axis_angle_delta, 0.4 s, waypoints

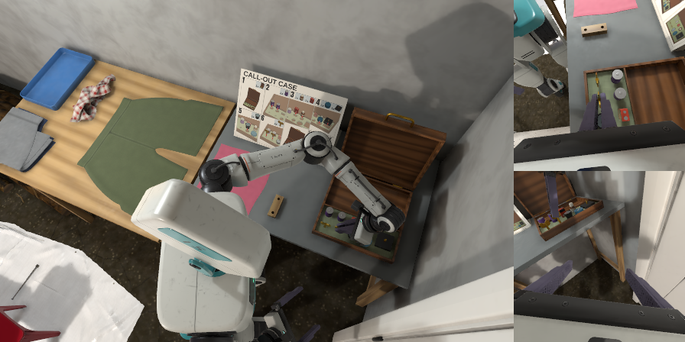R 300 -81 809, 65 51 -56, 36 -86 -37, 128. L 438 174 879, -42 19 -89, 42 91 0, 7. Base. Camera 229 -205 2114, -6 45 -89, 100 -3 -8

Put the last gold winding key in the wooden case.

right position: 0.0 0.0 0.0
left position: -0.1 0.0 -1.1; rotation: 0.01 -1.00 0.06 0.6; gripper: 0.0
base: 0.0 0.0 0.0
